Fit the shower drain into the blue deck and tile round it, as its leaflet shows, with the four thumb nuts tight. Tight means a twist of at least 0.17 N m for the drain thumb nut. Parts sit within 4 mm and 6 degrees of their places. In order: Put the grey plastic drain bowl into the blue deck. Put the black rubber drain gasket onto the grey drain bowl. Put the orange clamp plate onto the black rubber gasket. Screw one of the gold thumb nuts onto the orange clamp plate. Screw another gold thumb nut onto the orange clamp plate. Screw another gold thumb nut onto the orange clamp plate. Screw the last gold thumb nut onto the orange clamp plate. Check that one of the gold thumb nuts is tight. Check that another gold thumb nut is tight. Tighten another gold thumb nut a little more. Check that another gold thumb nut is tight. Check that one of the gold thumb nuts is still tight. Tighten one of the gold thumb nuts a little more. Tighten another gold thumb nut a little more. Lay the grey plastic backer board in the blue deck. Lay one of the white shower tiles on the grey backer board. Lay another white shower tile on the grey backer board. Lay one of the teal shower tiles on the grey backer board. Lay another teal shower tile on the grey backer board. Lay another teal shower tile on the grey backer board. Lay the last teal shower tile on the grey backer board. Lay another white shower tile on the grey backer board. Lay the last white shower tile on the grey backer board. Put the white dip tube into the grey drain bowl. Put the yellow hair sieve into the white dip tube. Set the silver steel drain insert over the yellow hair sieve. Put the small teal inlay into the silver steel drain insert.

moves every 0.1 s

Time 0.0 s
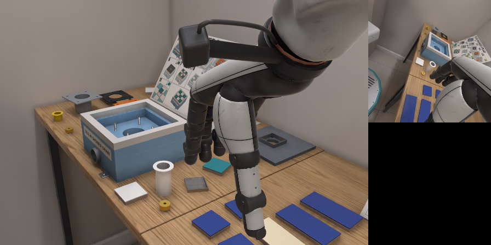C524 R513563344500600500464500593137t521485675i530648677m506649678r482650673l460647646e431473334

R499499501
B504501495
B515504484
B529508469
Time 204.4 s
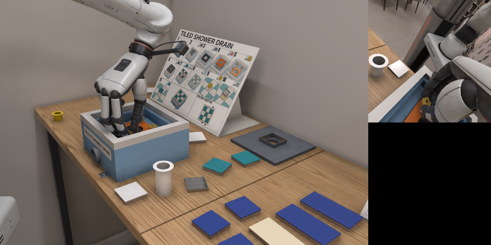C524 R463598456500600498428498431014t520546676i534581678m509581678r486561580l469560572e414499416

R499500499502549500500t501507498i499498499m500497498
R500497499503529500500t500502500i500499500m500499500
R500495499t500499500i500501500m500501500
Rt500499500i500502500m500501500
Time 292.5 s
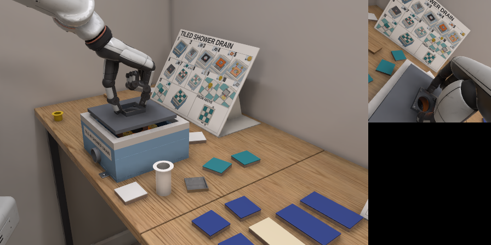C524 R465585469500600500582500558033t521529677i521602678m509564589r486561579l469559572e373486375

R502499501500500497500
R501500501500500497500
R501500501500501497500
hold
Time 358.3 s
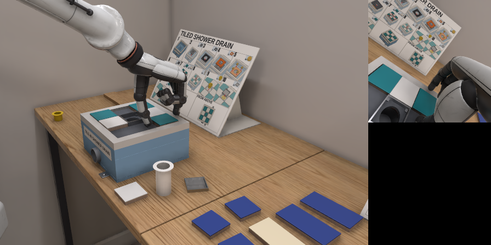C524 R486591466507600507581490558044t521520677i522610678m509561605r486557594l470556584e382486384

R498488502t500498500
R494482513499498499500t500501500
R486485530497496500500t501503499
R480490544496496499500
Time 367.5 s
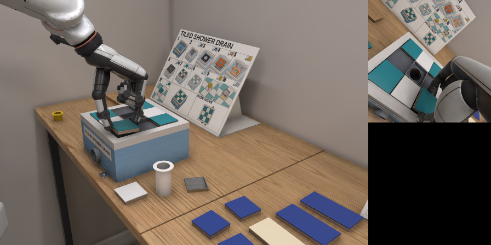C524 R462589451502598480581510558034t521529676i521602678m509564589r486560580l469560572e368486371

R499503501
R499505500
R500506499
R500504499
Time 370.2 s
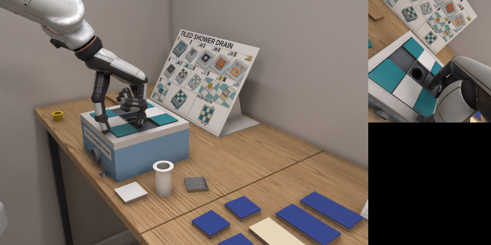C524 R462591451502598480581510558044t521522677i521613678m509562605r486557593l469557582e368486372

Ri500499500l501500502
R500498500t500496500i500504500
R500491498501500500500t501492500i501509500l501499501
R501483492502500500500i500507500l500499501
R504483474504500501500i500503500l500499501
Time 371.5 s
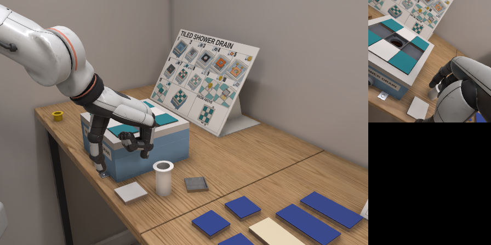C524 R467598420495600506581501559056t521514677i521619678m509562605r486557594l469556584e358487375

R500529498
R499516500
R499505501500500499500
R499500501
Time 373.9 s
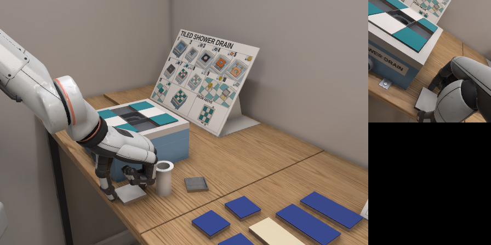C524 R468618419495600508581499559033t522531677i521608678m509562605r486557594l469556584e371485377

R499502501500500501500t500504499i501487499m500500496r500500496l501501497
Rt500508498i501483498m500499495l501501496
Rt501510498i501486498m500500495r500500496
Rt501513498i501487498m500500495r500500496l501501497
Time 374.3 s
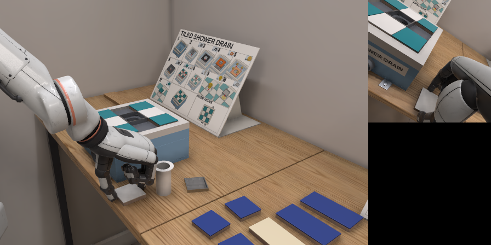C524 R468618419495600508581499558032t521530677i521605678m509561600r486557589l470557580e372485377

Rm500500495r500500496l501501497
Rm500500496r500501496l501501497
Rm500500496r499501496l500501497
Rm500500496r499501496l500500497
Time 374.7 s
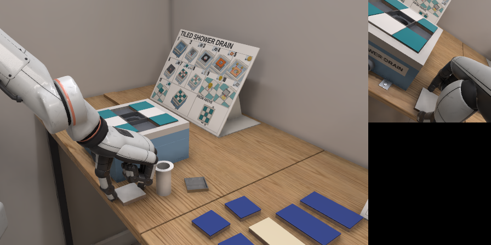C524 R468618419495600508581499559032t521530677i521605678m509562594r486558584l470558576e372485377

Rm500500496r499501496l500501497
R499495500499501501500
R499485500499503501500m500501497r500502498l500501498
R500474501500506500500
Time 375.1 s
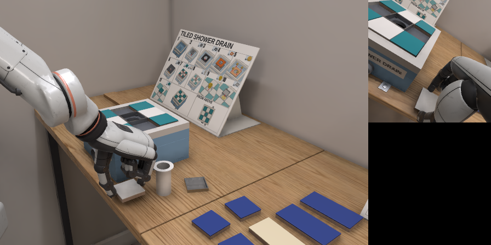C524 R468615419494600508582500557032t521530677i521605678m509562591r486558581l469559574e368485377

R500469501500510500500m500502498r500502498l500500498
R500468501500512500500
R501471502500512500500
R503476504500512501500
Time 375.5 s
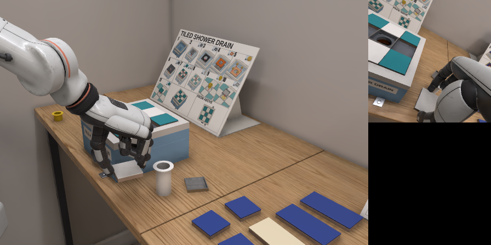C524 R468601420496599510592500540032t521530677i521604678m509564589r486560579l469559572e355487373

R505480505499512501500
R505482506499513500500
R505482506500513500500
R506484507500513500500
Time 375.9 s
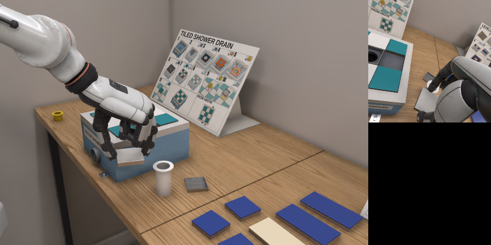C524 R470593422497599510598500521032t521530677i521604678m509564589r486560579l469559572e352488370

R508487509500514500500
R509490510500514500500
R510490511499515500500
R512490515499517500500
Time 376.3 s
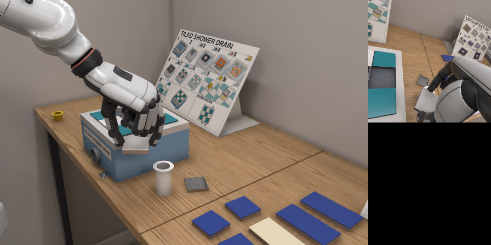C524 R474589426500600510600500499032t521530677i521604678m509564589r486560579l469559572e356488368

R515491519500520500500
R516491524500523500500
R514490529500526500500
R508489535500529500500
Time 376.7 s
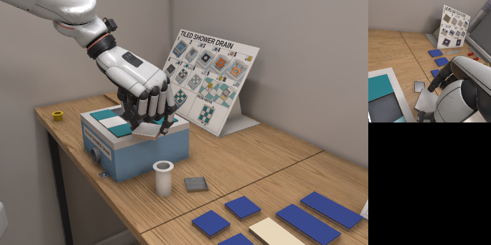C524 R480584437504599510593500463032t521530677i521604678m509564589r486560579l469559572e369485374

R500489540499529500500
R492492542499529501500
R488499541500528501500
R487508536500525501500
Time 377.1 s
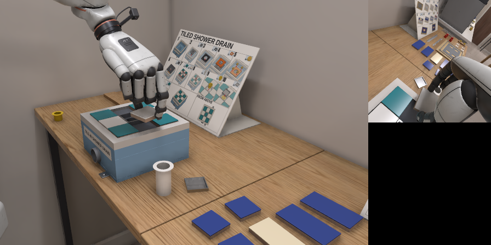C524 R477582455509599506568499427032t521530677i521604678m509564589r486560579l469559572e384486390

R491517522500518502500
R496518508501510502500
R498510500501504502500t502513497r499501500
R499502499
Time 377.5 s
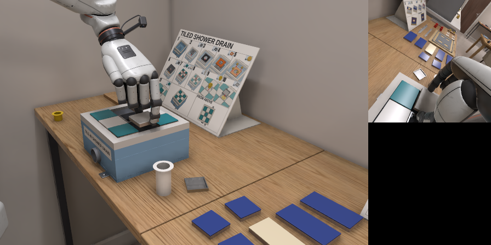C524 R475587458508600505558500418032t522531676i521605678m509564589r486560579l469559572e390489400

hold
hold
hold
R499500499501499499500
hold
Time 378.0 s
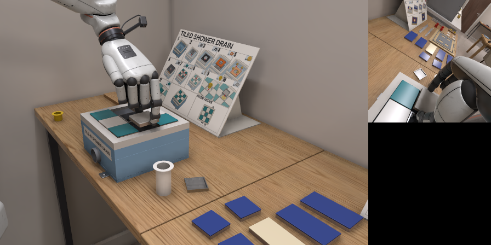C524 R475588458508599506558500419032t522531676i521605678m509564589r485561579l469559572e390489399

R499500500502500498500
R499500500
R499500499501499499500
R499501500501499499500
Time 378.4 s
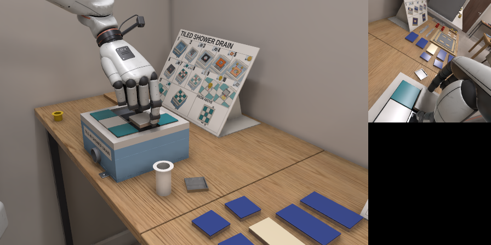C524 R475588459510599508559501419032t522531676i521605678m509564589r485561579l469559572e389489398

R499502500
R499503499
R499502498
hold
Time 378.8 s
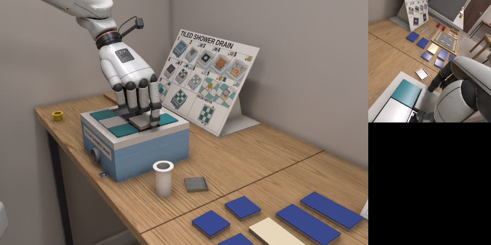C524 R475589459511599508559501419032t522531676i521605678m509564589r485561579l469559572e388489398

R500500500498500502500
R500501501497500504500
R500502502
R500501501t500512498
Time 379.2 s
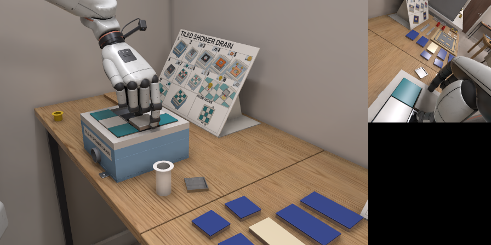C524 R475590459507600506559500419032t522531676i521605678m509564589r485561579l469559572e390489400

hold
hold
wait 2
Rt500507499i501492499
Rt500501500i500499500
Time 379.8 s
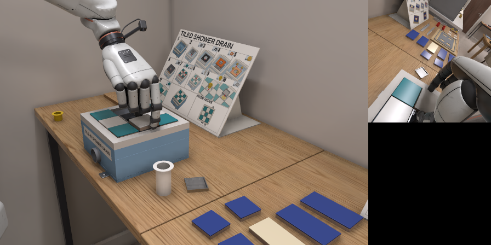C524 R475590459507600506559501419033t522530676i521605678m509564589r485561579l469559572e390489400

Rt500499500i500501500
Rt500499500i500501500
Rt500498500i500502500
Rt500497500i500502500
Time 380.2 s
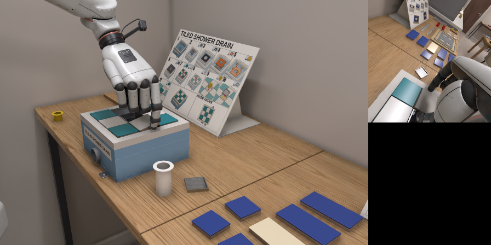C524 R475590459507600506559500419036t522528676i521607678m509564589r485561579l469559572e390489400

Rt500494500i500505500m500499505r500498503l501498503
Ri500503500m500499508r500499505l500498504
Rm500499508r501496507l501497508
Rm500500509r500498509l500500506
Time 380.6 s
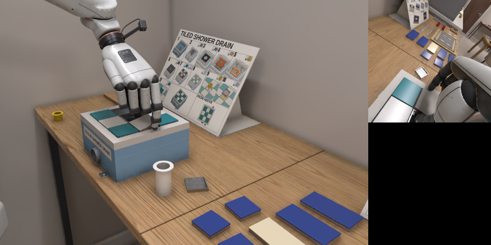C524 R475590459507600506559501419042t522523676i521611678m509562597r486558586l469556578e390489400

Rm500500508r500500506l501499504
Rt499499500m499500507r500500506l501500502
Rr500500503l501500502
Rr500500503l501500502
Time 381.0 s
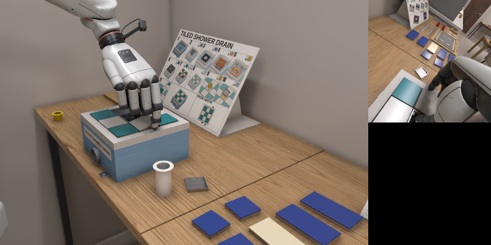C524 R475590459507600506559501419043t521522676i521611678m508562605r486557593l470556582e390489400

Rr500500501l500500503
Rr500500501
hold
R501500500
R504500501
R506500501
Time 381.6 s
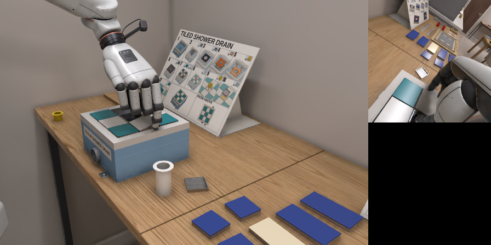C524 R476590459507600506559500419043t521522676i521611678m508562605r486557594l469556584e391490401

R505500501
R503499501
hold
hold
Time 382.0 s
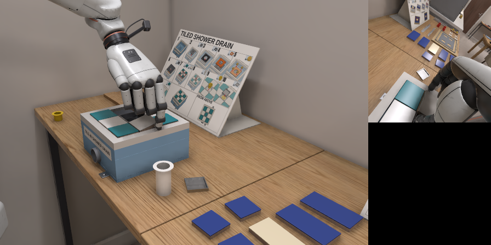C524 R478590460507600506559500419043t521522676i521611678m508562605r486557594l469556584e392490402

Rt500502500i500498500
Rt500508500i500493500
Rt500513500i500488500
Rt500512500i500488500
Rt500511500i500488500
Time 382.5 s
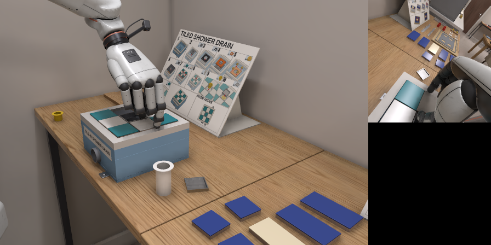C524 R478590460507600506559501419028t521532677i521601678m508562605r486557594l469556584e392490402

Rt500510500i500487500
Rt500510500i500489500
Rt500498500i500493500
Rt500504499i500495499
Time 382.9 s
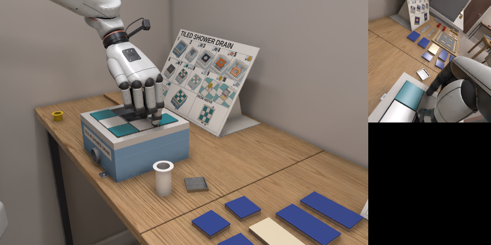C524 R478590460507600506559500419020t521536678i521593679m508562605r486557594l469556584e392490401

Rt501508498i501492498m500500498r500500497l501500498
Rt501510498i501491497m500500495r500500496l501501496
R499502499r500500496
Rm500500495r500500496l501501496
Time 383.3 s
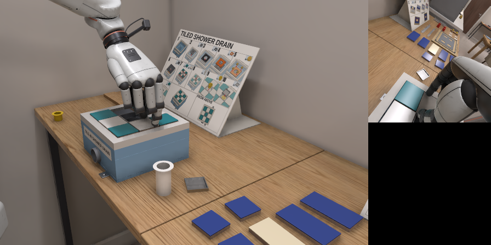C524 R478590460507600506559500419021t521536677i521592679m509562601r486557590l470557581e392490401

R498502498m500500496r500500496l501501497
Rm500500496r500500496l501501497
Rm500500496r500501496l500501497
Rm500500496r500501496l500501497
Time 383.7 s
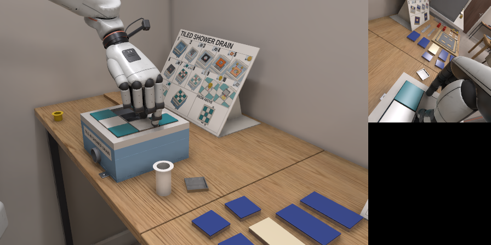C524 R478590460507600506559501419021t522535677i522592678m509563596r486557586l470558577e391490401

Rm500500496r500501496l500501497
Rm500500496r499501496l500501497
R499499499500500500500m500501496
hold
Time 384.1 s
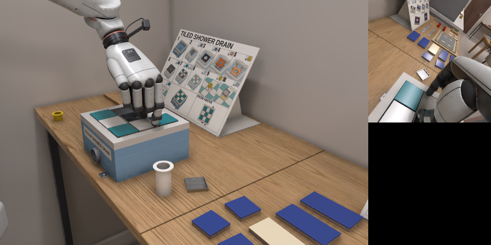C524 R478590460507600506559501419021t522535677i522592678m509563591r486559581l469559573e391490401

Rm500501498r500502498l500500499
hold
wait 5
R499500499t500509498i501493498m500500501r500501501l500500501
R499501499t500501499i500502499m500499506r500498503l501498505
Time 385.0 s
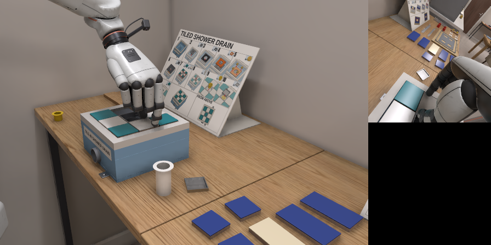C524 R478590460507600506559501419022t522535677i522592678m509564589r486561580l468559573e391490401

R499502499t500491500i500514500m500498513r500497509l502496510
Rt499487500i499518500m500499509r500495509l501498506
Rt499485500i499519501m500500505r500499510l500499503
Rt499487500i500508500m500500506l500500502
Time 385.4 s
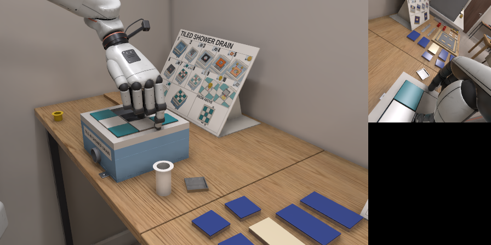C524 R477590459507600506559501419042t521523677i521610678m509562600r486556591l469556580e391490401

Rt500495500r500501504
Rt500501500l501500502
Rl501500502
Rl500500502
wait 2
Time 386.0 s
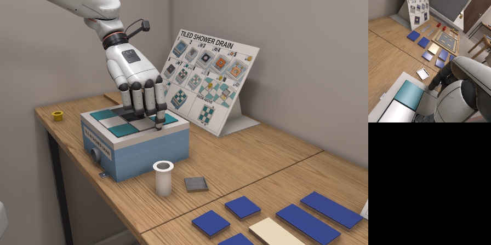C524 R477590459507600506559500419044t521522677i521611678m509562606r486557594l469556584e391490401

R499490499500501501500t500497500i500504500
R497481502
R489476515500503500500i500502500
R480479530500506500500
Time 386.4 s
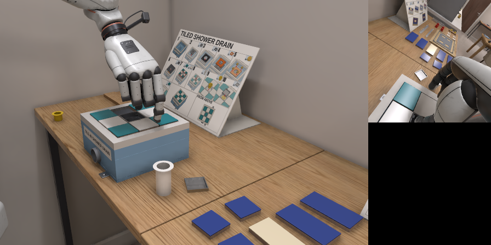C524 R475584462507600506557501418048t521520677i521615678m509562606r486557594l469556584e391490401

R474490540500507500500
R472502543500506500500
R470507544500506500500
R470508544500507500500
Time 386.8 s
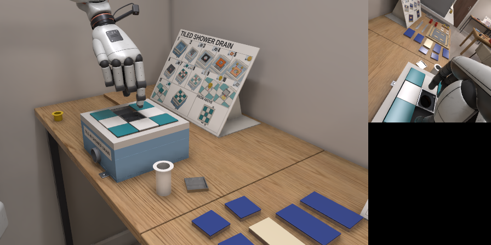C524 R463582480509600505549500413048t521519677i521614678m509562606r486557594l469556584e392494413

R470508545500507501500
R471509544501507501500
R471509544501507501500
R471508544501507500500
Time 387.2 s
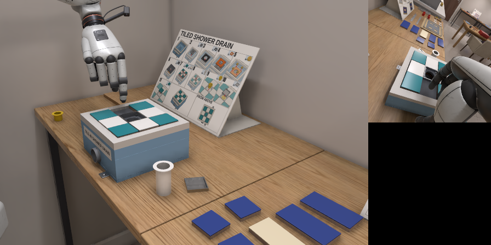C524 R450586499509600503538499408048t521519677i521614678m509562606r486557594l469556584e392504429

R471508544501507500500
R471509543501507501500
R472513541501507501500
R474518540501507500500
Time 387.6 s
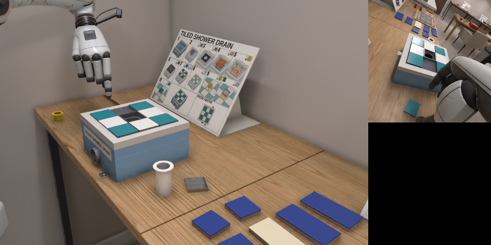C524 R437590517509600502528499404048t521519677i521614678m509562606r486557594l469556584e391519446

R478529534501507500500
R484538525502506500500
R491535514502504500500
R497525506
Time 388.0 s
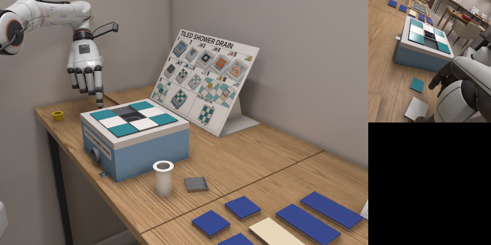C524 R430602527510599501519499402048t521519677i521614678m509562606r486557594l469556584e390536457

R500514502
hold
hold
hold
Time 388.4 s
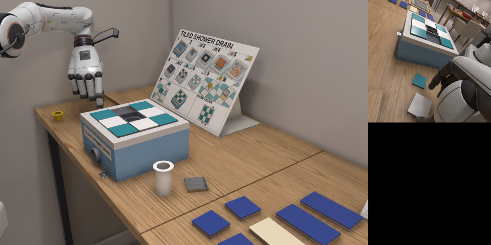C524 R429608528510599502519500402048t521519677i521614678m509562606r486557594l469556584e391537457

hold
hold
hold
R500499498
hold
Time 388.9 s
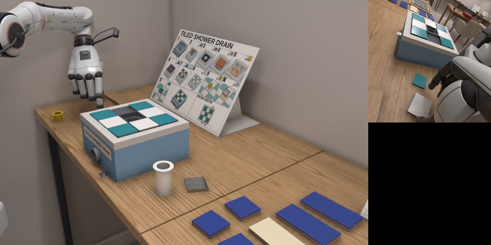C524 R430608528510599502519500402048t521519677i521614678m509562606r486557594l469556584e391537457

hold
hold
R500505498
R500512497500501500500
R500517497
